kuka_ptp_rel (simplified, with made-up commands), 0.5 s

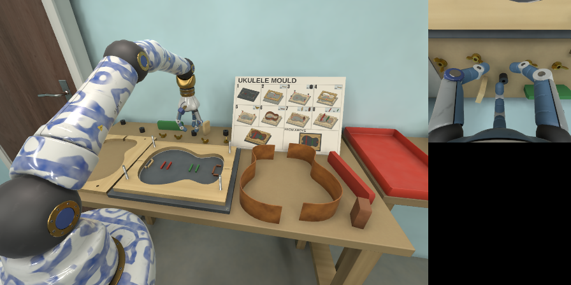R joints 0 57 -6 52 5 70 -65, 684 -22 70, 2 0 -100, 50 87 1, 42, tips 0 -29 146, 25 14 147, -25 15 147. Torso joints 500. Base. Camera -77 -302 463, 84 20 -51, 21 -98 -4

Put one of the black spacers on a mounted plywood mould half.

PTP_REL {A1 -0.80, A2 2.08, A3 0.29, A4 -3.21, A5 0.08, A6 -7.16, A7 1.11}
GRIP(42.5)
